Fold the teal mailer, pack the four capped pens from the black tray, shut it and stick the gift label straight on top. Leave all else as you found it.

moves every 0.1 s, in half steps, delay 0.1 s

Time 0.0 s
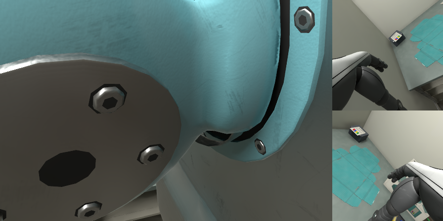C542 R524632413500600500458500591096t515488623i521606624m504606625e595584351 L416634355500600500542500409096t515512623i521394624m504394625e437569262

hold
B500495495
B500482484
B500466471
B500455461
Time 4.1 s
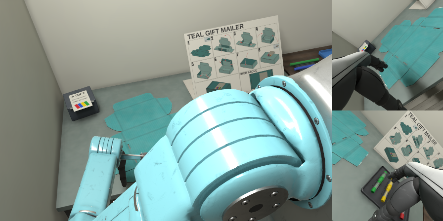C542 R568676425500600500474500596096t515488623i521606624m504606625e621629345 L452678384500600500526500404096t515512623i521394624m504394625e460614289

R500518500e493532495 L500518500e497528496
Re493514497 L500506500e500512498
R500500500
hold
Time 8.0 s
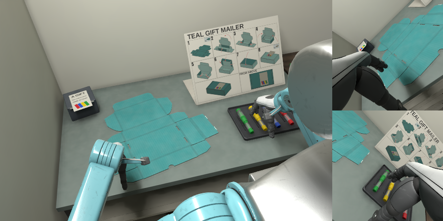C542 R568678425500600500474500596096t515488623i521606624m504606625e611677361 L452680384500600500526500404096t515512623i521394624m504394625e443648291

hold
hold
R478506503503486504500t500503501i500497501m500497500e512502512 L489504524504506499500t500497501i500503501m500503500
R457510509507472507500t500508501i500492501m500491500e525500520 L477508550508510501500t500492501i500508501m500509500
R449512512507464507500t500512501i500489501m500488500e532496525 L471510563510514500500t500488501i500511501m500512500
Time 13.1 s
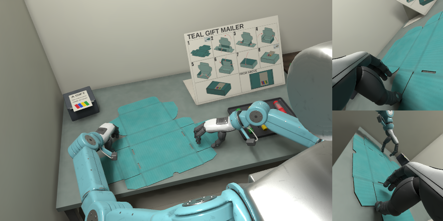C542 R523701422470595508408469523040t516520624i521574625m504575625e621669378 L437700430506595530482531407043t517484625i521426625m504426625e455657328

R538504419500514500500 L545504463500514500500t500501500
R540504417500514500500 L547504462500514500500t500501500
R542508419500514500500 L545504461500516498500t500500499
R543512423498514500500t500497501 L545504463500516498500
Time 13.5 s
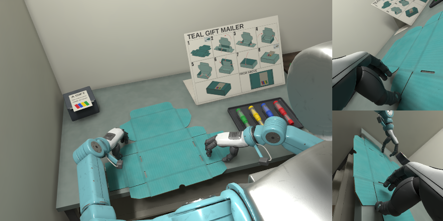C542 R531701406470595511411468532038t515521624i521574625m504575625e631677364 L447700422509595530472531409041t516482625i521426625m504426625e454660319

R538512429498514498500 L542504467498514500500
R531512437500512498500t501494501 L536502472498510500500
R521502452500510500500 L529502477500508498500t500500501
R515500463500506500500t501499500 L522502483500506498500
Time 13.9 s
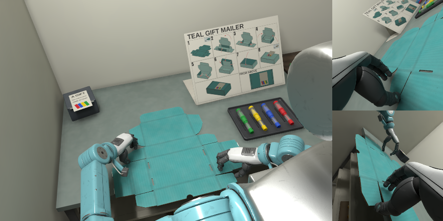C542 R538703393472595513414469540043t515517625i521574625m504575625e637681350 L454701416511595528465531411041t515482624i521426625m504426625e454661313

R509500480t500501500 L511502490500504500500
Rt500502500 L506502497500502500500t501500500
L502502500
hold
Rt500502499 L500502500t502500500
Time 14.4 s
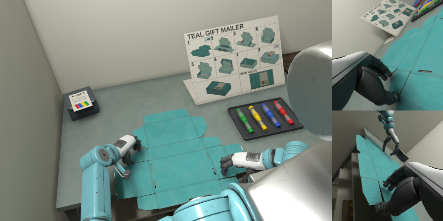C542 R539703390472595514414469541042t515518625i521574625m504575625e638681347 L456701415512595528463530412040t514481624i521426625m504426625e454662312

R502492500 L496496503
R506476499 L493484507t503501500
R506468501t500495500i500507500m500506500 L491478507
R502472502t500488500i500512500m500512500 L495486505500502500500t499500500
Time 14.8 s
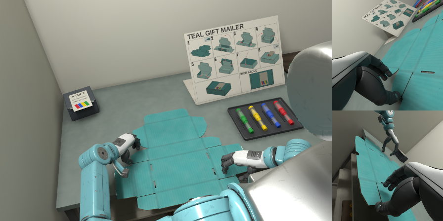C542 R540698390472595514414469541042t515518624i521575625m504576625e638681348 L455698416512595528463530412040t517481624i521426625m504426625e453661313

R493480505498498498500t500484500i500516500m500516500 L498496502498508502500
R479490511497492492500t500483500i500516500m500516500 L500500502497516505500
R459496521496484486500 L501502504495526505500
R436500530495476483500 L501502504493532505500
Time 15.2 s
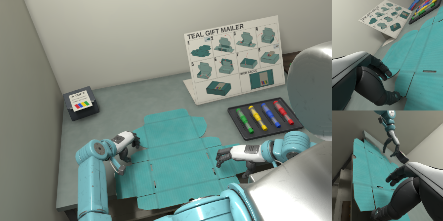C542 R536696393476597511411474536081t515499624i521595625m504595625e632680356 L455698416512596525453527416040t515481624i521426625m504426625e452659317

R421502536495472481500e418460602 L501504504491536507500
R417502539495470479500e414446600 L501506504489538510500
R419502541494470477500 L503506504489538508500
R419502539494470477500 L502506502491536507500
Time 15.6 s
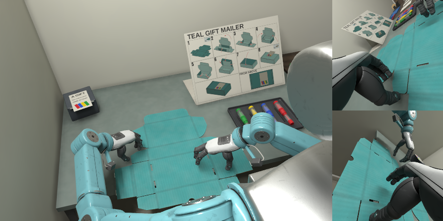C542 R519697400491600503402491517084t515497624i521596625m504596625e613670375 L455699417512598514431519431040t515481624i521426625m504426625e453653329

R426504534495474481500 L502506502491536507500
R443508525498478484500e425436540 L503506504491536509500
R462516518498486490500e454448531 L503504504493528507500
R482526513499494496500e479470519 L500502502495514505500
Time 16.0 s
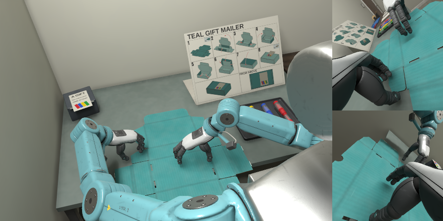C542 R507698406503600500400503501084t515497624i521596625m504596625e597657384 L455700417509599506415511449040t515481624i521426625m504426625e456647341

R493526505e495488509
R498514502 L500500498500500500500
hold
L500500500
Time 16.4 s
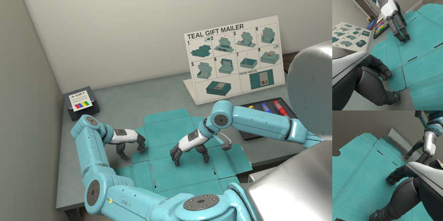C542 R506702406503600500400503500084t515497624i521596625m504596625e596655385 L455700417509599505414510450040t515481624i521426625m504426625e456646342

hold
Li500499500
Lt500503501i499495501m500504498
Lt500512502i498485502m500517487
Lt500523500i496477500m501529468
Lt500526498i495478498m502523459
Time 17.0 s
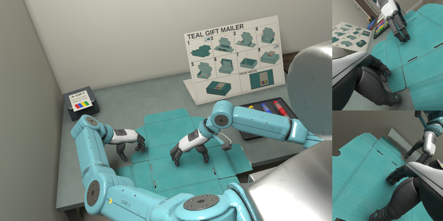C542 R506702406503600500400503500084t515497624i521596625m504596625e596655385 L455700417509599505414510450050t515493626i519411627m505445609e456646342

Lt500519497i496484497m502511466
Lm501502486
Lm500501494
Lm500500496
